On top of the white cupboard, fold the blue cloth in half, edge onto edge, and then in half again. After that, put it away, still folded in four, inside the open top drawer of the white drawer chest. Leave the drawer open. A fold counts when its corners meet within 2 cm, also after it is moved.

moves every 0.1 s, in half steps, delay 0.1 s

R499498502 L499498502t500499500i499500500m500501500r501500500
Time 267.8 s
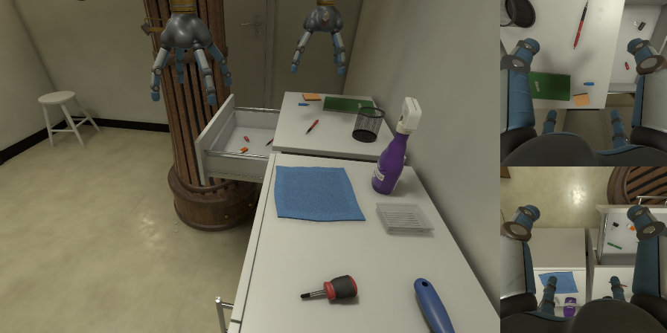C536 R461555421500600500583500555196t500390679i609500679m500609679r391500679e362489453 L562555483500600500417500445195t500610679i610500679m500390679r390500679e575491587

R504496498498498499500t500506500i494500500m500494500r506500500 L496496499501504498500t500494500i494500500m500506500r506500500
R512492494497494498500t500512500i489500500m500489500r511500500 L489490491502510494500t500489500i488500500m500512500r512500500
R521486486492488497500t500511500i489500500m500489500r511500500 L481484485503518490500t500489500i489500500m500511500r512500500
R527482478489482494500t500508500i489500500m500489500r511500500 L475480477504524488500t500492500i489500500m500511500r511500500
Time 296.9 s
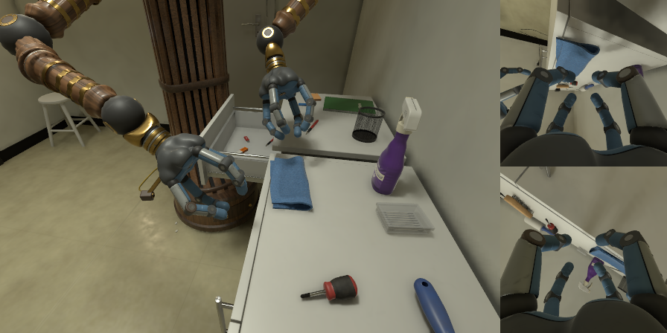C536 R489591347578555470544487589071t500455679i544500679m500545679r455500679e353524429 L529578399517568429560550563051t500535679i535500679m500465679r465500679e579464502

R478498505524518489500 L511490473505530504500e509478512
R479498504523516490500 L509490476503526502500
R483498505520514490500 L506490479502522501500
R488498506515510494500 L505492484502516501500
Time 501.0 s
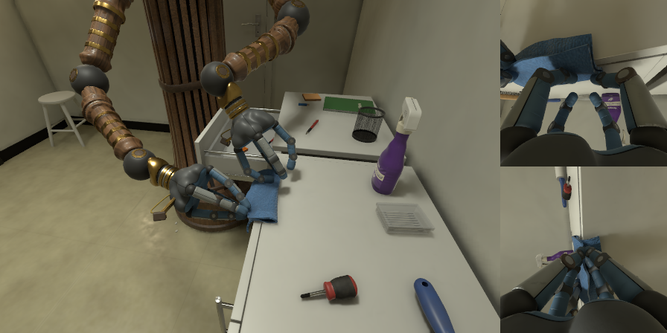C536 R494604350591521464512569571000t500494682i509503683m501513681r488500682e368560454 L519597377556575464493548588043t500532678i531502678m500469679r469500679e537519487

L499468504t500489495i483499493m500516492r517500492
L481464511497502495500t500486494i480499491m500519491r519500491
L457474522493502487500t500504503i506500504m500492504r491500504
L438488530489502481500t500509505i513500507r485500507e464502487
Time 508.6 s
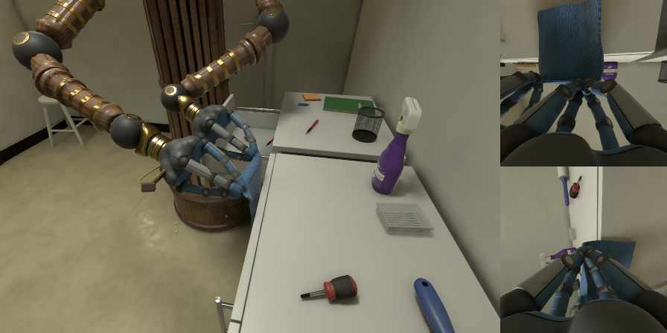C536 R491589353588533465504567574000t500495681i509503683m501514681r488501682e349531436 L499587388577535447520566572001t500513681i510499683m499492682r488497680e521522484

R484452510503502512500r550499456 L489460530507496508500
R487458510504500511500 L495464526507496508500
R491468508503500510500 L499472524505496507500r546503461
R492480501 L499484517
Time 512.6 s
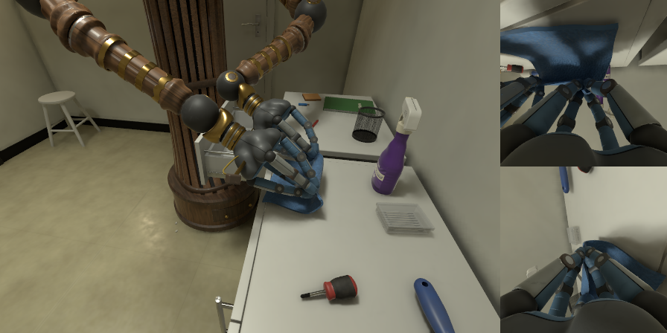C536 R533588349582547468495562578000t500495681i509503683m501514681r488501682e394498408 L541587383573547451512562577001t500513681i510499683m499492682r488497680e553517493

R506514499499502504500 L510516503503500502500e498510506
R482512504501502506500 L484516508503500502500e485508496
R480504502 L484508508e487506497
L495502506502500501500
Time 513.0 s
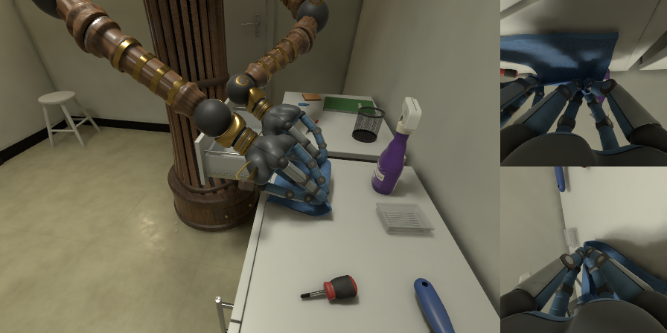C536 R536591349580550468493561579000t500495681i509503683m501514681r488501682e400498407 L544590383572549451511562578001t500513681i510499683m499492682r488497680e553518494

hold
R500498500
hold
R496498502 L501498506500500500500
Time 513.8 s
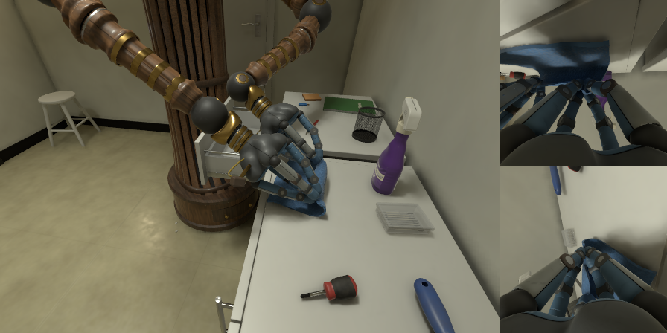C536 R533592351578551463498561579000t500495681i509503683m501514681r488501682e401489406 L542591385567551446516561578001t500512681i510499683m499492682r488497680e559518497

R455502525502518507500e504466498 L476508524505514504500e517498511
R453506521503510505500e478492498 L465508521505506504500e497502498
R451508517503504505500e467502500 L460508519505502504500e488508496
R454508517503502505500e464506500 L462510519505502504500e487510494
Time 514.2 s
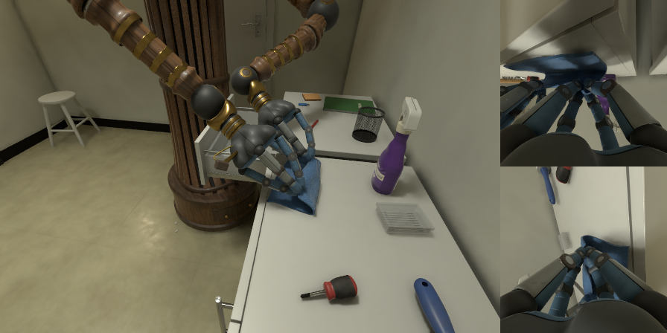C536 R524592357571554454506560580000t500495681i509503683m501514681r488501682e402479405 L537592389559555441523559577001t500512681i510499683m499492682r488497680e564517500

R457508519503502505500e463510502 L465512518
R460510519501502506500e470508502 L470512519503500502500
R465510516502502504500 L474510517503500502500
R473510512 L480510512
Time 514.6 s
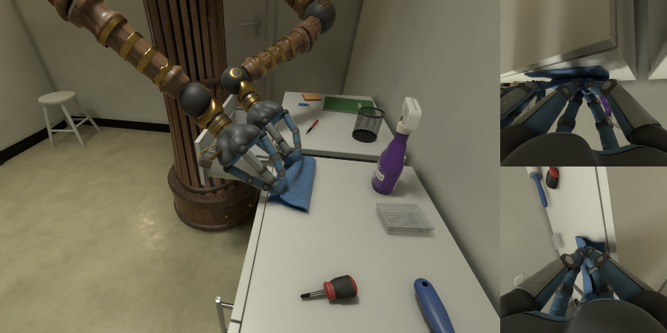C536 R515594361568558455505558581000t500495681i509503683m501514681r488501682e393480405 L529595392557558441522558578001t500512681i510499683m499492682r488497680e561519500

R484506508 L490508510
L498502506
hold
R497498500499500502500
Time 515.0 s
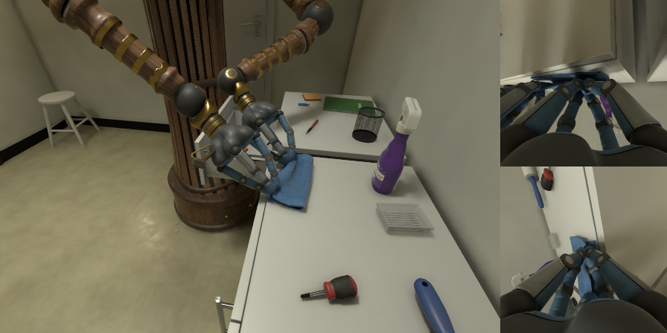C536 R511596362568558455505557582000t500495681i509503683m501514681r488501682e391480405 L526596394556558441522557579001t500512681i510499683m499492682r488497680e560520500

L503498502502498501500
R496498502 L508498499502496501500
R494500501500498500500 L515500497500494500500
R494500501500496500500 L518500494500492500500
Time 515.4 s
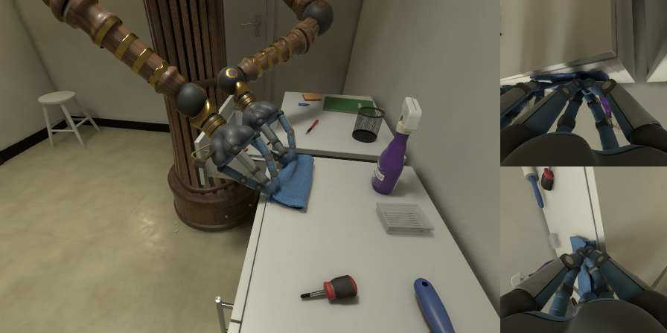C536 R511596362567559455504558582000t500495681i509503683m501514681r488501682e391480405 L526596393557559442521557579001t500512681i510499683m499492682r488497680e560520499

R493498502500496500500 L518498494500492500500
L518498494501492498500
R494498501499498502500 L517498495501492498500
L513498500
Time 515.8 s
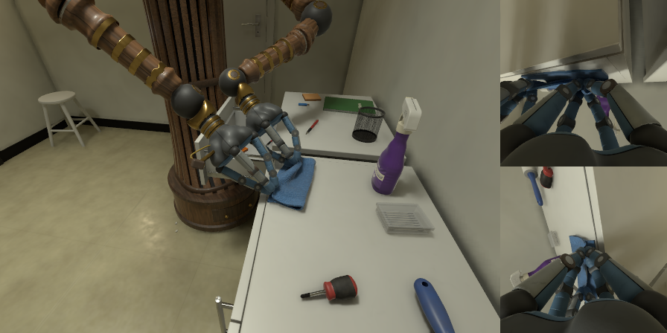C536 R511596363569559457502557582000t500495681i509503683m501514681r488501682e389481405 L529596391560559446517557580001t500512681i510499683m499492682r488497680e558520498

hold
R496498499500500500500
hold
R494496498
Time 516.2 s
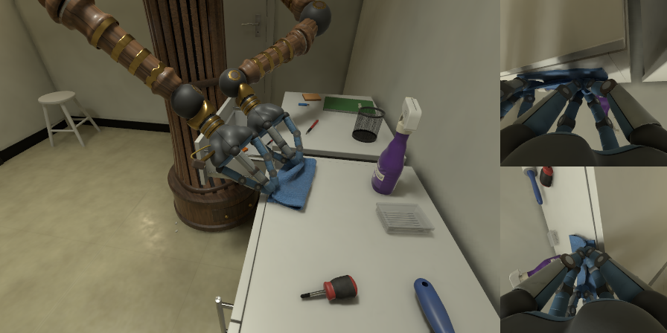C536 R511596363569559458501557582000t500495681i509504683m501514681r488501682e389481405 L531596391560559446516557581001t500512681i510499683m499492682r488497680e558520498

R494496498 L505500504500498500500i449501457m501549458r546503462
L505498504t500474482i463501472m501536471r534503474
Lt500495493i490501489m501509489r509503491
L506496505t500511498i512501496m501487496r491503498
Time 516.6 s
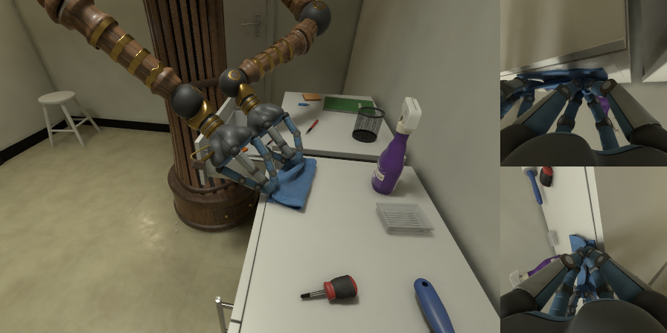C536 R511596363569559458501557582000t500495681i509503683m501514681r488501682e389481405 L530596390560559446515557581002t500512681i510498682m499491682r488497680e558520498

L505494504t500512499i516502498m501483498r488503500
L505494504t500511500i515502499m500482500r487503502
L502494504t500504500i509501500m500491501r493501502
L501492506t500499500i501500500m500499501r498500501
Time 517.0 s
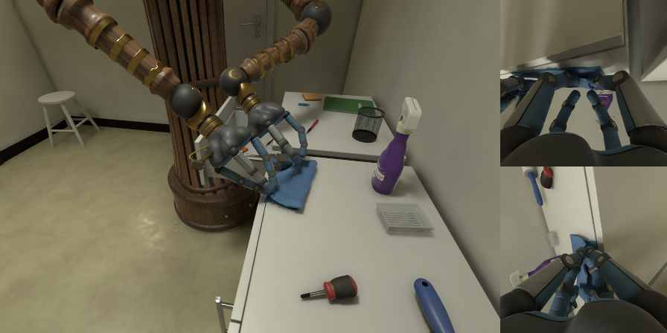C536 R510596362569559457501558582000t500495681i509503683m501514681r488501682e389481406 L531595391561559447515557581031t500525679i525500679m500475678r476500679e558520498

L502492507i499500499m500501499r502500499
L504496508t500494497i491500496m500508496r510500495
L504496514t500490495i484500493m500514493r516500492
L505496522e512498504
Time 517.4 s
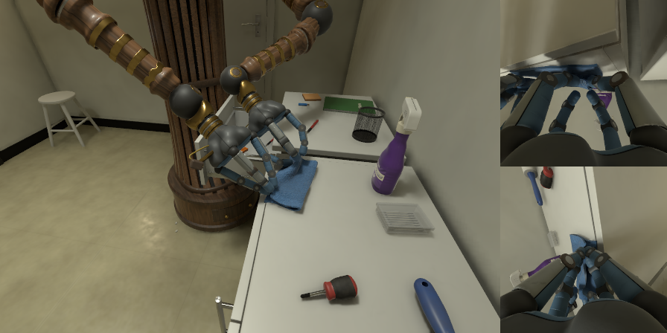C536 R510596362569559458501558582000t500495681i509503683m501514681r488501682e389481405 L532595392561559447515557581022t500521677i521500676m500479676r481500676e559520499

L509498530i493500497m500506497r506500497e518498509
L514498534t500499500i498501499m500501500r502500500
L513498536t500501501i500502500m500497502r499501501
L513500536t500502502i501502501m500496503r498502502
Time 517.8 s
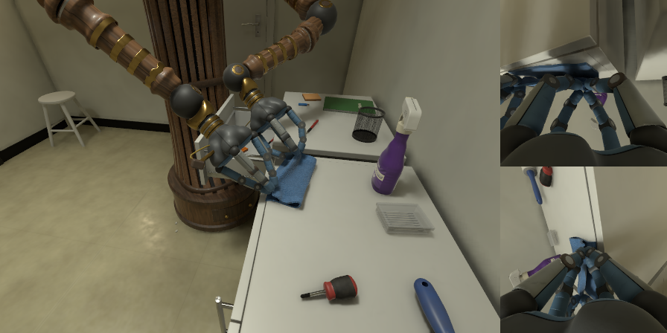C536 R511596363569559458501557582000t500495681i509503683m501514681r488501682e389481405 L533594398561559447515557581011t500516675i516498675m500485674r486499674e564520501

L510500533t500508504i508501505m500491505r490501505
L511498534t500507503i508500504
L510498536
L513490536500504500500t500501500e526490518
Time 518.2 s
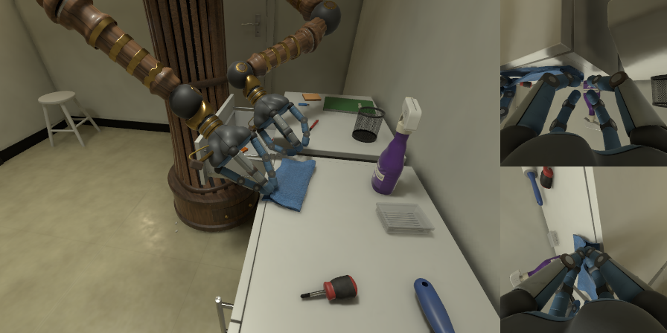C536 R510596362569559458501558582000t500495681i509503683m501514681r488501682e389481405 L536594405561559447515557581026t500523679i522500678m500477678r478500679e569521506

L514478531502510501500
L515464520503518502500r499500500
L513454506505528504500
L511452499506532505500
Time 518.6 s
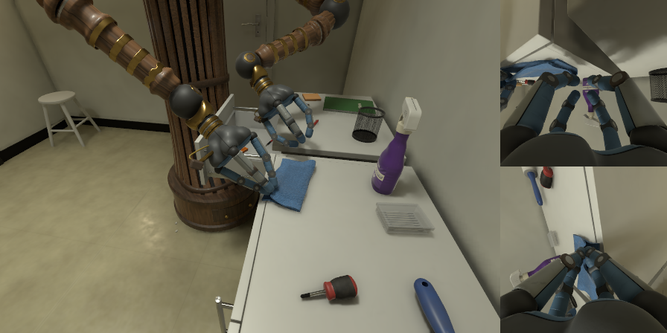C536 R510596362569559458501558582000t500495681i509503683m501514681r488501682e389481405 L539589410554561441523556579027t500524679i524500679m500477679r477500679e577516512

L508456496506534505500e551444532
L503468487506534505500e540444524
L500480477508534503500e529452515
L497490472506536502500e520462510
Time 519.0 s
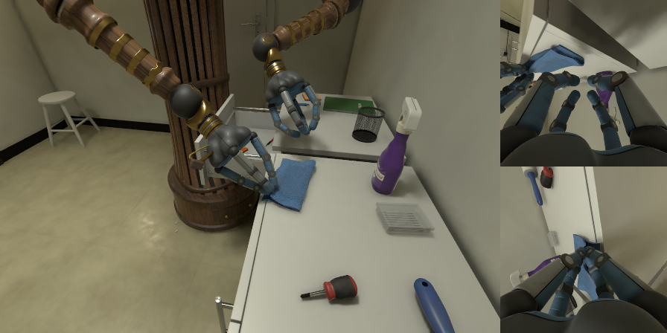C536 R510596362569559458501558582000t500495681i509503683m501514681r488501682e388481406 L539581407536565433542553574027t500524679i524500679m500477679r476500679e588504518

L496494469506536502500e517462508
L495494468506534502500e512460501
L496494466506534502500e508456496
L494494465506536502500e503454490
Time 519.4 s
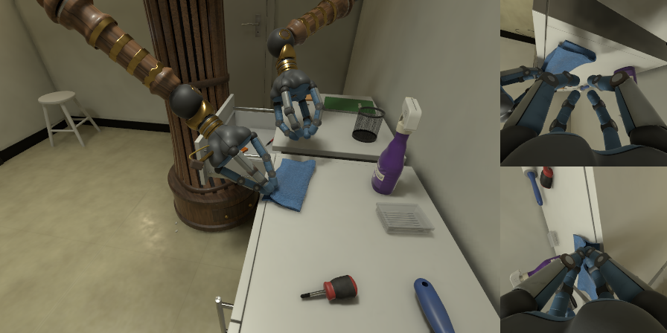C536 R510596362569559458501558582000t500495681i509503683m501514681r488501682e388481405 L537580400517569429559550563027t500524679i524500679m500477679r476500679e592495520

L496494466506536502500e498448483
L496496466506534502500
L496494466506532502500
L495494471506530502500
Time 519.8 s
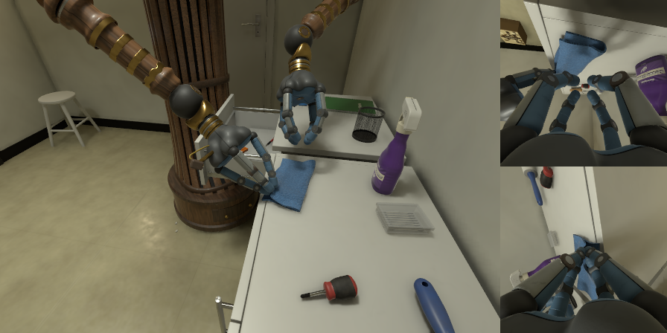C536 R510596362569559458501558582000t500495681i509503683m501514681r488501682e389481405 L535580391498572431574548548027t500524679i524500679m500477679r476500679e592484517

L497492475503526502500
L498494483503520502500
L499496489503514500500
L499496494
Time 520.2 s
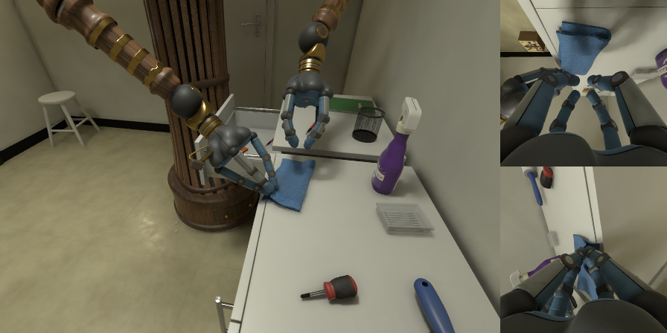C536 R510596362569559458501558582000t500495681i509503683m501514681r488501682e388481405 L534579386485574435581547535027t500524679i524500679m500477679r476500679e588473511

hold
hold
L502498504
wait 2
Le503522502
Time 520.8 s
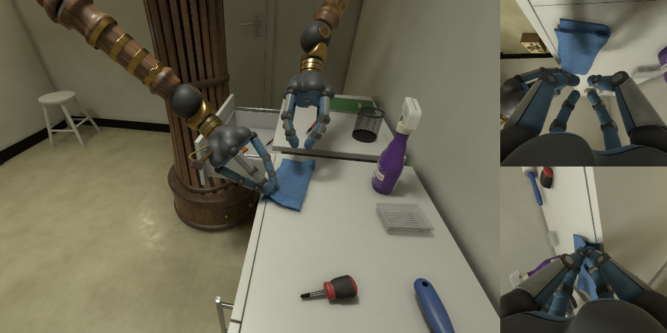C536 R510596362569559458501558582000t500495681i509503683m501514681r488501682e388481405 L534579385485574435581547534027t500524679i524500679m500477679r476500679e587470509

Le512540514
Le510544513
Le510550516
Le509556517
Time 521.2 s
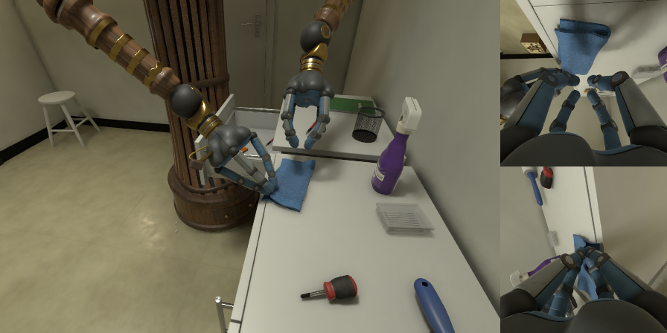C536 R510596362569559457501558582000t500495681i509503683m501514681r488501682e388481406 L534579385485575435581547534027t500524679i524500679m500477679r476500679e589476512

Le508556519
L500498503499500502500e505556517
Le504556518
Le501558518
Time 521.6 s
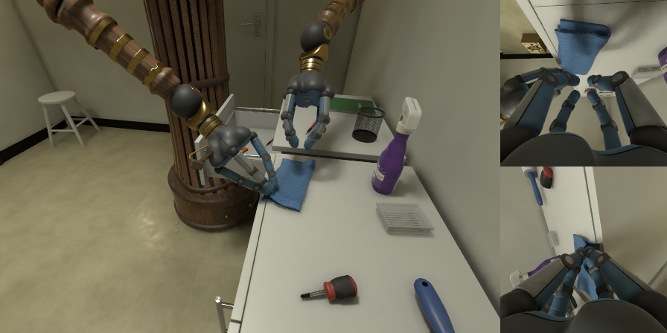C536 R510596362569559458501558582000t500495681i509503683m501514681r488501682e388481406 L534579386484575435581547534027t500524679i524500679m500477679r476500679e591488517

Le496562515
Le493562515
Le490562515
Le487562513
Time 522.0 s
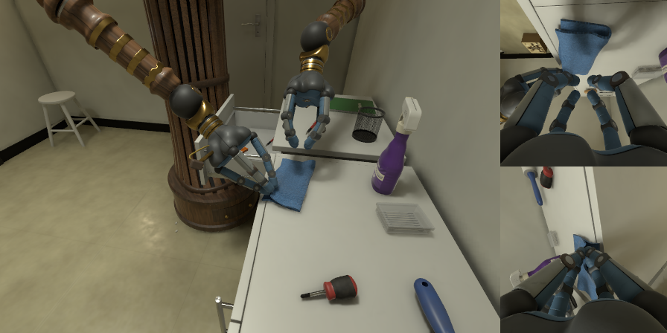C536 R510596362569559458501558582000t500495681i509503683m501514681r488501682e388481405 L534579386484575435581547534027t500524679i524500679m500477679r476500679e592501521

Le484562513
Le481560511
Le478560508
Le477560510
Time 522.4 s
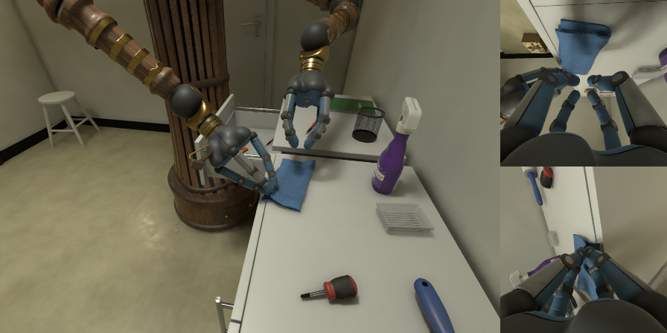C536 R510596362569559457501558582000t500495681i509503683m501514681r488501682e388481406 L534579386484575435581547534027t500524679i524500679m500477679r476500679e589514525

Le474558507
Le471556508
Le468554505
L499500502e466550504
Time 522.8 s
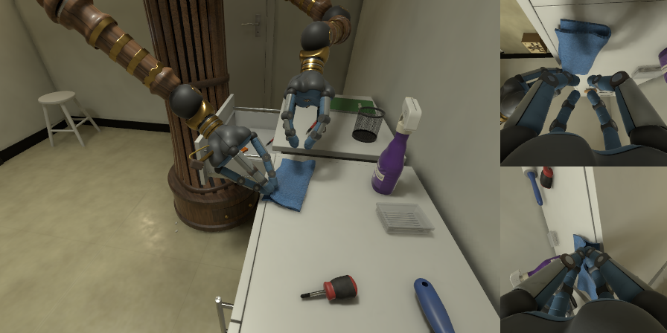C536 R510596362569559458501558582000t500495681i509503683m501514681r488501682e388481405 L534579386484575435581547534027t500524679i524500679m500477679r476500679e584526528

R500498503500492500500 L500508497500510500500e478526495
R500498500500482500500 L499516492501524498500
R498498499498476499500 L497518488500532500500
R498496499500476497500 L494520485500534500500
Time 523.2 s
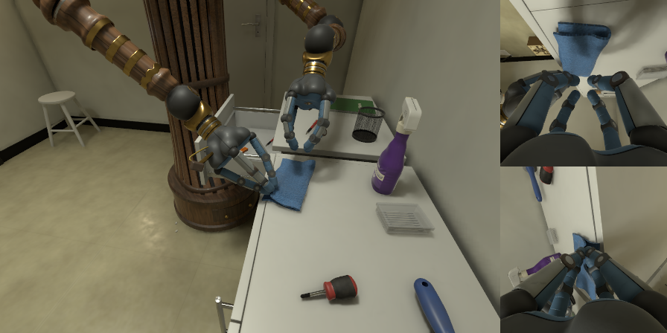C536 R510596362571559462496558582000t500495681i509503683m501514681r488501682e386482406 L533581384479575438584547527027t500524679i524500679m500477679r476500679e580532528

R497496500500478497500 L497522485500534500500
R496496499498480499500 L497520485500534500500
R499498502500486500500 L496524486500532500500
L494528485500528500500
